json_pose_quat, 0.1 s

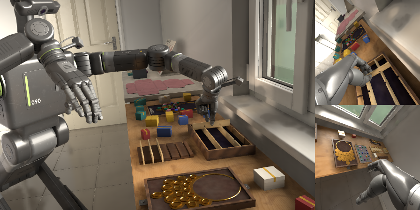R 487 -131 257, 0 0 -100, 100 0 0, 96, tips 15 -12 123, 21 106 124, 4 106 125, -13 107 122, -28 104 102. L 546 438 55, 3 -4 -100, 73 -68 5, 0, tips 15 -40 124, 24 -53 125, 6 -54 125, -10 -43 56, -22 -42 51. Base. Camera 1087 -566 466, -60 75 -28, 79 61 -8
{"right": {"position": [0.487, -0.131, 0.257], "rotation": [0.001, -0.707, -0.707, 0.002], "gripper": 0.096, "thumb": [0.015, -0.012, 0.123], "index": [0.021, 0.106, 0.124], "middle": [0.004, 0.106, 0.125], "ring": [-0.013, 0.107, 0.122], "little": [-0.028, 0.104, 0.102]}, "left": {"position": [0.546, 0.438, 0.055], "rotation": [0.024, 0.917, 0.398, 0.008], "gripper": 0.000, "thumb": [0.015, -0.040, 0.124], "index": [0.024, -0.053, 0.125], "middle": [0.006, -0.054, 0.125], "ring": [-0.010, -0.043, 0.056], "little": [-0.022, -0.042, 0.051]}, "base": [0.000, 0.000, 0.000]}

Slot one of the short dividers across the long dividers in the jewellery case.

{"right": {"position": [0.486, -0.131, 0.257]}, "left": {"position": [0.551, 0.435, 0.053], "rotation": [-0.018, 0.917, 0.398, -0.005], "thumb": [0.017, -0.062, 0.114], "index": [0.021, -0.042, 0.120], "middle": [0.005, -0.044, 0.120], "little": [-0.021, -0.041, 0.051]}}
